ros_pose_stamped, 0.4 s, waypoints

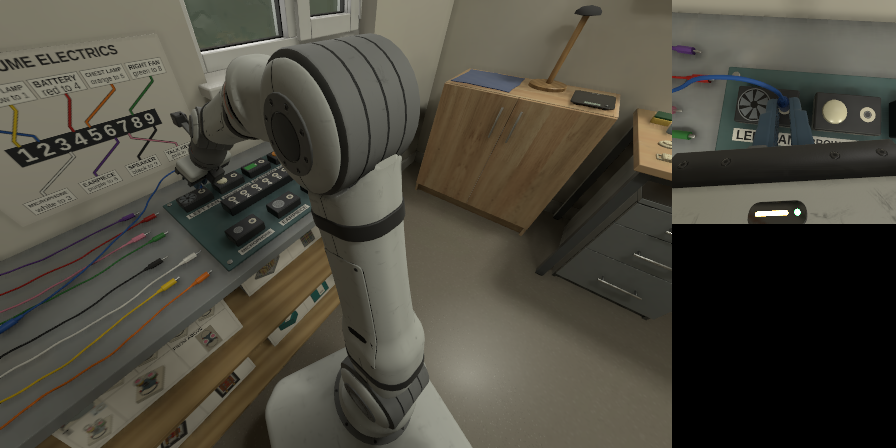R 621 218 868, 52 36 -77, 57 -82 0, 11. Base. Camera -3 116 1245, 63 -29 -71, -42 -91 0
pose: {position: {x: 0.6210, y: 0.2185, z: 0.8681}, orientation: {x: -0.898, y: -0.279, z: -0.324, w: 0.102}}
gripper: {position: 0.0107}
base: {forward: 0.0000, left: 0.0000, turn_left: 0.000}

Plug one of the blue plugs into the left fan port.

pose: {position: {x: 0.6219, y: 0.2195, z: 0.8596}, orientation: {x: -0.899, y: -0.279, z: -0.323, w: 0.103}}
gripper: {position: 0.0000}
base: {forward: 0.0007, left: 0.0000, turn_left: 0.000}
